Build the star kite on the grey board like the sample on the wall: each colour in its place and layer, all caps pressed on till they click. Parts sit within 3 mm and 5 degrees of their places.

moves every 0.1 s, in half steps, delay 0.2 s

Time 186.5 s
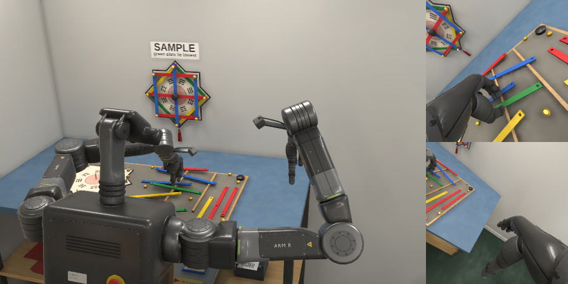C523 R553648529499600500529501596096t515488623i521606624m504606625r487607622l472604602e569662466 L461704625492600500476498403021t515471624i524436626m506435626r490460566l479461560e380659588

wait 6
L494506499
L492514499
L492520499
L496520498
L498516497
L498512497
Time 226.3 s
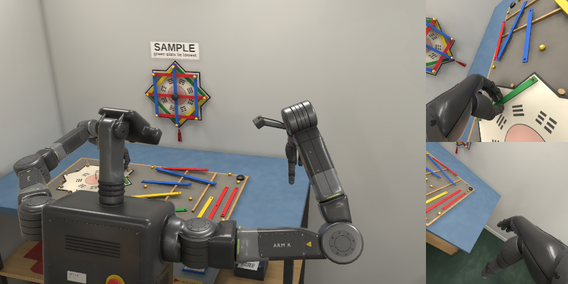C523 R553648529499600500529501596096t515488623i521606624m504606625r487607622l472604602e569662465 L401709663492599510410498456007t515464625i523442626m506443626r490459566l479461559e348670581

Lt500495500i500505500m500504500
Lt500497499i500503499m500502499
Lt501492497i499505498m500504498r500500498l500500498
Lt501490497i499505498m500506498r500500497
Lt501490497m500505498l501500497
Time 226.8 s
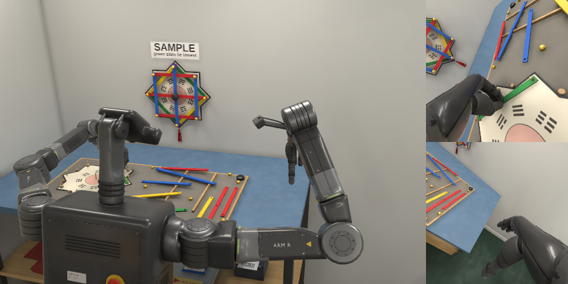C523 R553648529499600500529501596096t515488623i521606624m504606625r487607622l472604602e569662465 L401709663492599511410498456000t515459624i524449625m506449625r490459566l479461559e348670581

Lt501491497r500500497l501499497
Lt501492497r500500497
Lm499504498r500500497l500500498
Li499505498r500500497l500500498
Lt501491497l500500498
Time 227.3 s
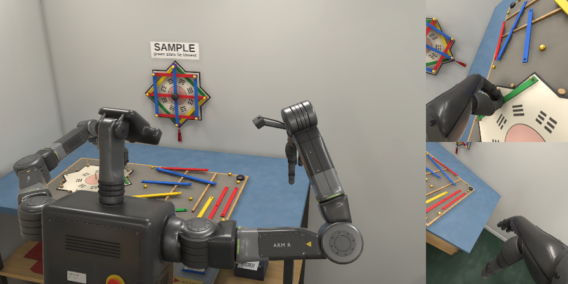C523 R553648529499600500529501596096t515488623i521606624m504606625r487607622l472604602e569662465 L401709663492599511410498456000t515457624i524449625m507450625r490459561l479460555e348670581

Lr500499497l500499498
L499490498t501490496i498505498m500505497l500499498
L499474498
L500460497499500498500r499499498l500499499
L502452496495498496500t501490496l500499499
L502462493492498496500t501492497i499504498m499503498r499499500l500499500
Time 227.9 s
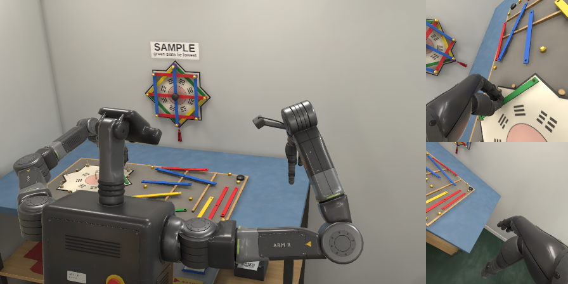C523 R553648529499600500529501596096t515488623i521606624m504606625r487607622l472604602e569662465 L401706663492599510410498456000t515457624i524450625m507450625r491459557l479459552e348669581

L502478493492498496500t500500499i500497500m500496500r500502502l500500502
L504496492491498494500t500510500i501489501m500488500r500501505l501502506
L506512491488498494500t500514501i501490500m500487501r500501508l501502507
L504522492489500495500i500490500m500490501r500500507
L502524496l500501503
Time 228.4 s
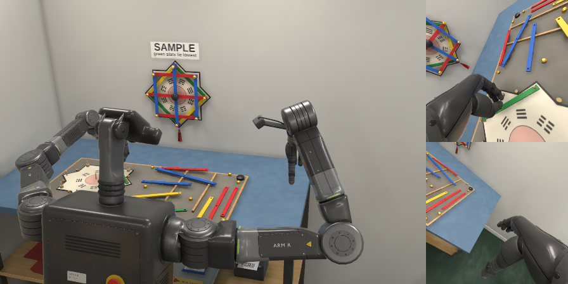C523 R553648529499600500529501596096t515488623i521606624m504606625r487607622l472604602e569662465 L403701661497600502411498454008t515464624i525441626m507440625r490460561l479460556e351666582

L500518497499500498500r500500502
L498510497
hold
L499498498
hold
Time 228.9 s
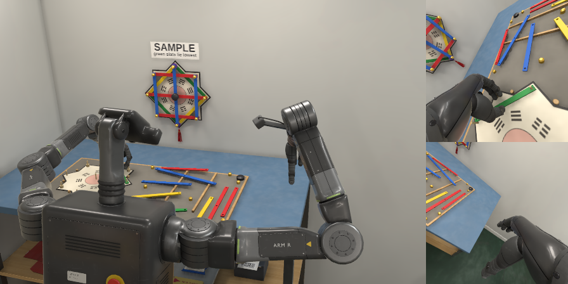C523 R553648529499600500529501596096t515488623i521606624m504606625r487607622l472604602e569662465 L403705661498600500411498454020t515471625i524436625m507436626r490460566l479461559e351669583

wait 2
L499506498
L500514500
L500522500
L499522498e500502503
L498526497e498506501
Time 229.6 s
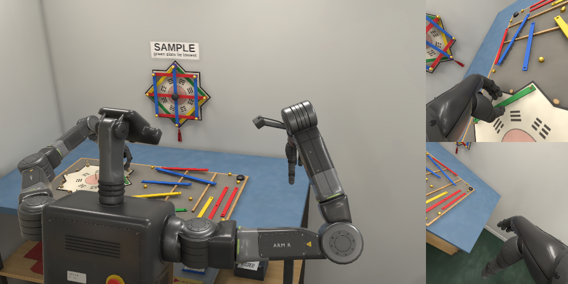C523 R553648529499600500529501596096t515488623i521606624m504606625r487607622l472604602e569662465 L404707661498600500411499454019t515471625i524436625m507437625r490460566l479461559e351670583

L496528498497500502500m500496501e501506502
L494524502e504508502
L497510502m499497501
hold
Lt499500500m499496502
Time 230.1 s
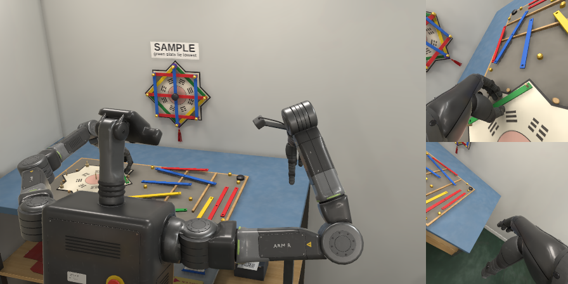C523 R553649529499600499529501596096t515488623i521606624m504606625r487607622l472604602e569662466 L404711661498600499411498455019t516471625i524436625m507438624r490460566l479461559e351670582

Lm499495502
hold
Li500499501
L495504504498498501500
L494500505498496501500m499494502
L495500506t500496499i500501499m500499500
L495500506500496500500t501492498i499504499m500502499r500500498l500500499
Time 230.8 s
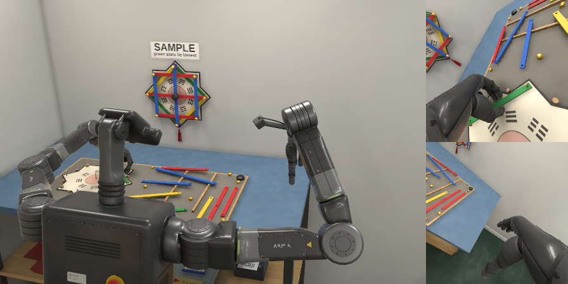C523 R553648529499600500529501596096t515488623i521606624m504606625r487607622l472604602e569662466 L404710661498600499411498455019t515471625i524437626m506437625r490460566l479461559e351670583

Lt501489498i499505499m500504499r500500497l501500497
L494500502t501492498i499504499r500500497
Lt500504501i501498500m499498501r500500502l500500501
Lt499501501i501502500m499503501
Li501502501
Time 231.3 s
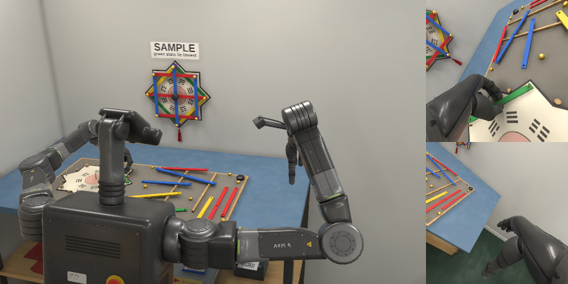C523 R553648529499600500529501596096t515488623i521606624m504606625r487607622l472604602e569662466 L404710661498600499412498453007t516463623i523441624m507440624r490460563l479461557e351670583

Lt500503501
Li500504501m500505500
Li500505500m500506500
Lm500506500
L493502500i499500499m499507499
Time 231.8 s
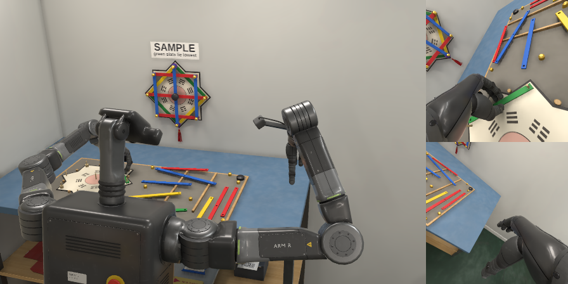C523 R553648529499600500529501596096t515488623i521606624m504606625r487607622l472604602e569662466 L404710661498600499411498454010t515467624i524443626m507441626r490460566l478461559e352670583

Lt500494499i499502499m499502499
Lt501489497i499504499m499502498r500500498l501500499
Lr500500497l501500497
Lt501492498i499505499m499504498
L494502502r500500497
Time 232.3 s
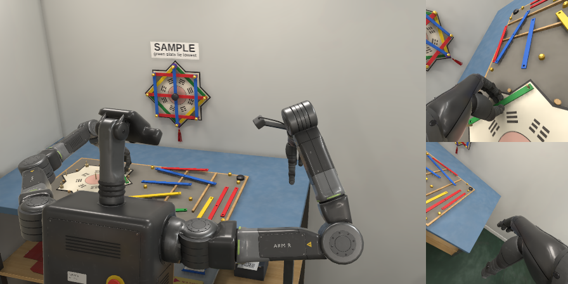C523 R553648529499600500529500596096t515488623i521606624m504606625r487607622l472604602e569662466 L404710661498600499412498453004t515464624i524446625m507445625r490460565l479461559e351670583

L494500502r500500497l500499498
hold
L493494500t500494499m500503499r500499497l500499498
L493486500t500493498i500503499l500499498
L494480502m499504498r500499497l500499498
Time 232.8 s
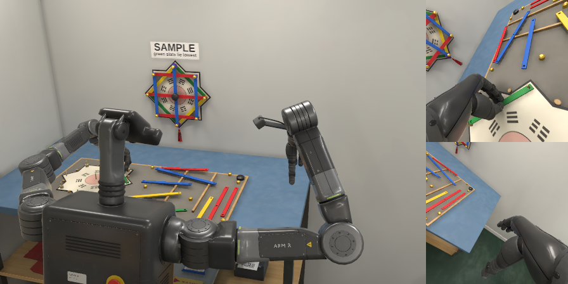C523 R553648529499600500529501596096t515488623i521606624m504606625r487607622l472604602e569662466 L404710661498600499412498453000t515463623i523450625m506447625r490460561l479460555e352670583

L496474501l500499498
L498474497t501495499i499504499m500504499r500499498l500499498
L499474496m500503499r500499498
L499478498t501495498
L499480498t501494498i499504499m500503499r500499499
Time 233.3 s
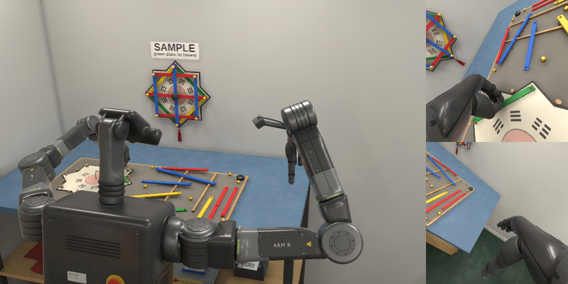C523 R553648529499600500529501596096t515488623i521606624m504606625r487607622l472604602e569662466 L403706662498600499412498453000t515459623i524450625m506450624r490459558l478459552e352668583

L499484498i499504498
Lm500503499
Lt501493498
hold
L499498498
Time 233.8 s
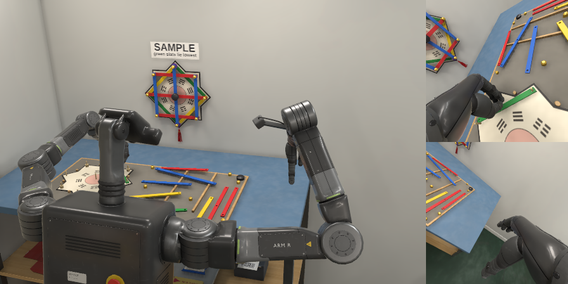C523 R553648529499600500529501596096t515488623i521606624m504606625r487607622l472604602e569662466 L403702661498600499412498453000t515459623i524451625m506451624r490457556l478458551e352666583

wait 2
L502490493500498500500m499503498
L508484484500494500500
L516484468500486500500t500497499i499500500m500499500r500501502l501501501
L523492451500478500500t500505500i501492501m501492501r500501504l501503503
L536498431500470500500t500510501i501485502m501487501r500501506l501502507
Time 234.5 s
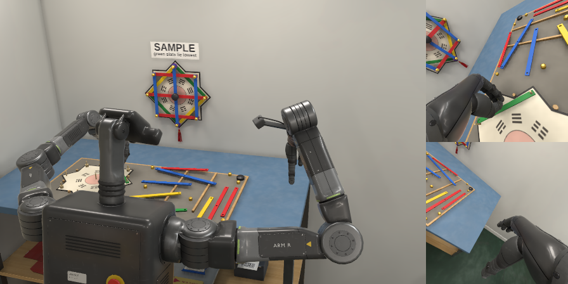C523 R553648529499600500529501596096t515488623i521606624m504606625r487607622l472604602e569662466 L405700659498600499414498449000t515459623i524450625m506450624r490458557l478458551e349666582

L544500418500464500500t500511502i501489501r500501504e448490473
L549498412500460500500t500507501i499493499l500500504
L550496409499460498500i499499499r500500502
L551498408499460498500m500499500l500500502
L550498409499458498500r500500502
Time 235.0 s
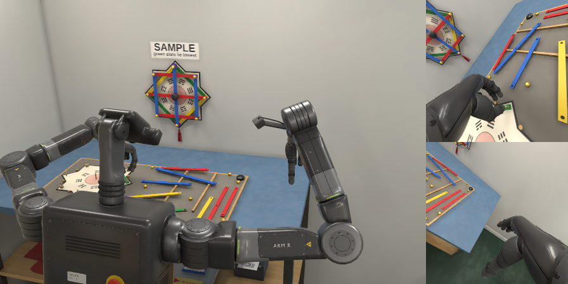C523 R553648529499600500529501596096t515488623i521606624m504606625r487607622l472604602e569663466 L415700641498600499431498427016t515469624i524437625m507438625r490459562l479461558e339664577

L551498411500458500500r500500502
L551498411500458500500
L553498409499458498500r500501501e547482523
L550498409497460500500r500501501e556478526
L548498410497460500500e570478528
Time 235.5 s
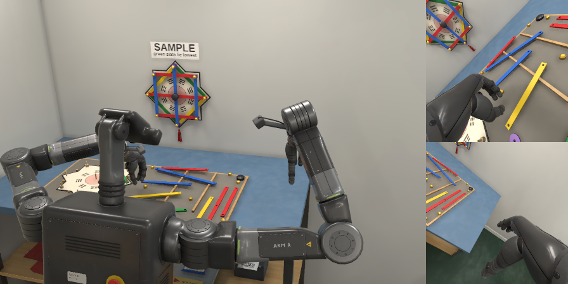C523 R553648529499600500529501596096t515488623i521606624m504606625r487607622l472604602e569663466 L429700616499600499465499406017t515469624i524437625m507437625r490459565l479461560e343661579

L548500410498460501500
L549498414500460500500
L545500420500464500500e593472521
L535510437500470500500e578464512
L524522452498478501500e561466505
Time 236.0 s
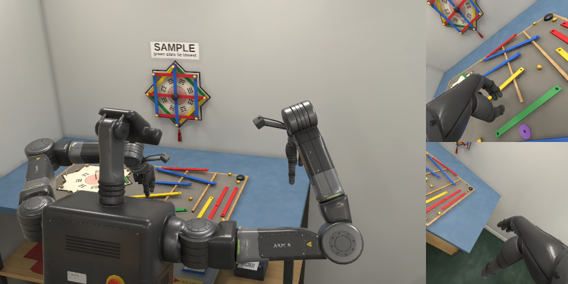C523 R553649529499600500529501596096t515488623i521606624m504606625r487607622l472604602e569662466 L442700595500600499497499400017t515469624i524437625m507437625r490460566l479461560e363656585

L511530472497488500500e536482501
L503526488e517494500
L498516497499498498500e507500500
L499506498e503498500
L499500498500500500500
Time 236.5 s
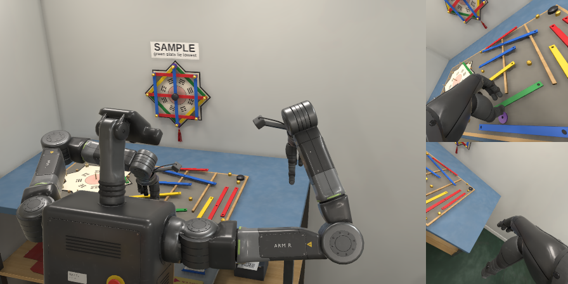C523 R553648529499600500529501596096t515488623i521606624m504606625r487607622l472604602e569662466 L445706588500600498508498400017t515469624i524437625m507437625r490460566l479461560e371651586

L499498498
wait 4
L497498500
hold
L497498500
hold
L497498500
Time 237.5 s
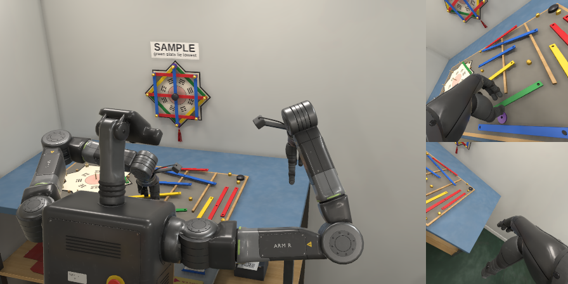C523 R553648529499600500529501596096t515488623i521606624m504606625r487607622l472604602e569662466 L445706588500600498508498400017t515469624i524437625m507437625r490460566l479461560e371651586

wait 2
L496506498
L495514496
L495520496
L496520498
L496516498
L497510500
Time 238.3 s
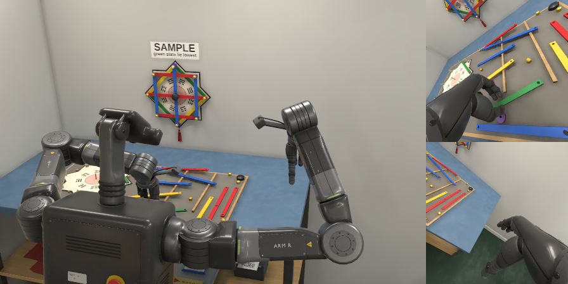C523 R553648529499600500529501596096t515488623i521606624m504606625r487607622l472604602e569662466 L445709588500600498508498400017t515469624i524437625m507437625r490460566l479461560e371653586

L499504498
hold
Lt500498500i500502500m500502500
Lt500496500i500505500m500505500
Lt500496500
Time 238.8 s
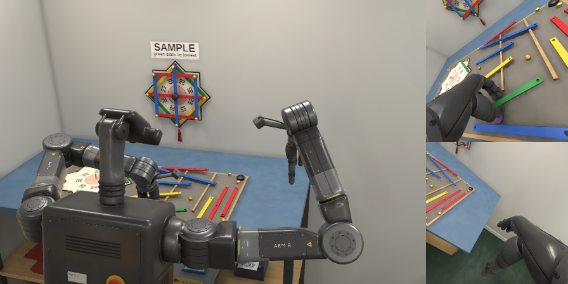C523 R553648529499600500529501596096t515488623i521606624m504606625r487607622l472604602e569662466 L445711588500600498508498400017t515469624i523437625m507437625r490460566l479461560e371654586

Lt500496500i500506500m500505500
L498502497t500496500i500507499m500505500
Lt500501500i500507499m499500500
Lt500499499i500504499m500502499
Lt500494498i499502499m500503498r500500499l500500499
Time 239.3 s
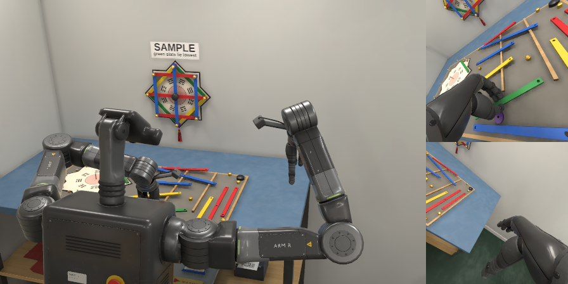C523 R553648529499600500529501596096t515488623i521606624m504606625r487607622l472604602e569662466 L445711588500600498508498400007t515466625i524444626m507443626r490460566l479461560e371654586

Lt501491498i499503499m500504499r500500498l500500497
Lr500500497
Lr500500497
L496500498i499504498r500500497l501499498
Li499504498m500504498l501499498
L498500497
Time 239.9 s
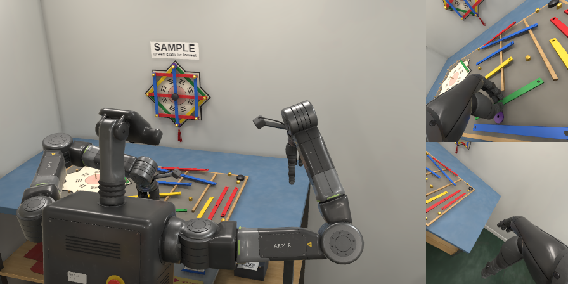C523 R553648529499600500529501596096t515488623i521606624m504606625r487607622l472604602e569662466 L445711588500600498508498400001t515460623i524444626m506443625r491460563l479461557e371654586

L498496497r499499498l500500498
L498486497t500496499i500502500
L497472500t500495498m499504499l500500498
L497468500t500493498i500502500r500499498l500499498
L497474500m499504498r500499498
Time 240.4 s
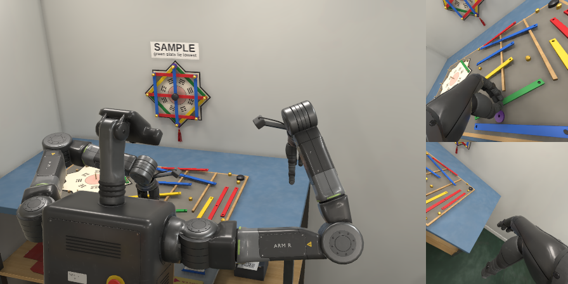C523 R553648529499600500529501596096t515488623i521606624m504606625r487607622l472604602e569663466 L445709588500600498508498400000t516460623i523448624m507445625r490459560l479460554e371653586

L499484498r500499498l500499498
Lr500499498
hold
Lr500499499
hold
